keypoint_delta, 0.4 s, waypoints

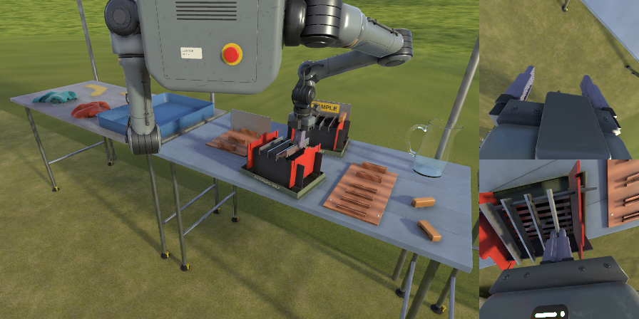R 243 521 1099, 1 100 1, 74 0 -67, 4. L -413 550 1188, 0 100 0, 98 0 -17, 94. Base. Camera 1592, 0 48 88, 100 0 0

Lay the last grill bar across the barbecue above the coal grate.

R501505501501499495495499501 L500500500 B500500500
